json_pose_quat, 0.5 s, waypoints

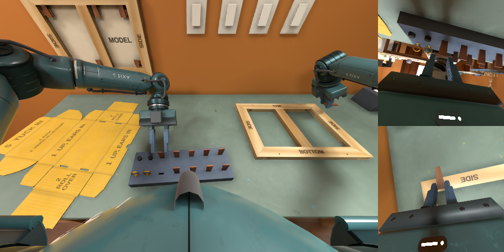R 563 -608 876, 1 -59 -81, -100 0 -1, 19. L 327 92 875, -78 -5 -62, 6 -100 0, 29. Base. Head 0 47. Camera 109 0 1215, 68 0 -73, 0 -100 0
{"right": {"position": [0.563, -0.608, 0.876], "rotation": [0.217, 0.671, -0.674, 0.222], "gripper": 0.019}, "left": {"position": [0.327, 0.092, 0.875], "rotation": [0.013, 0.901, 0.026, -0.433], "gripper": 0.029}, "base": [0.000, 0.000, 0.000], "head": [0.000, 0.822]}

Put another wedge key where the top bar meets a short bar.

{"right": {"position": [0.562, -0.609, 0.875], "rotation": [0.215, 0.673, -0.673, 0.220], "gripper": 0.000}, "left": {"position": [0.327, 0.090, 0.869], "rotation": [0.010, 0.901, 0.027, -0.434], "gripper": 0.000}}
